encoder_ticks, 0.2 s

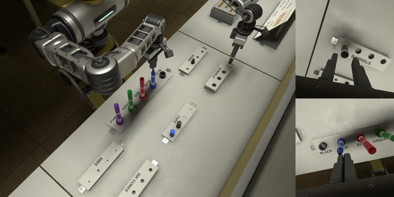R joints 102 7 -95 110 -80 83 -78, 303 42 183, 0 0 -100, -1 -100 0, 3. L joints 97 50 -108 67 -81 80 -154, 533 380 129, 0 0 -100, 18 -98 0, 31. Torso joints 362. Base. Camera 667 -479 906, -33 43 -84, 80 60 0
3210,2133,963,3301,1142,2987,1160,3,3149,2618,821,2812,1129,2961,296,31,362,0,0,2048

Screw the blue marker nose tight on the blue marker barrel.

3206,2100,963,3287,1138,2982,1178,0,3147,2615,821,2806,1127,2959,301,31,362,0,0,2048
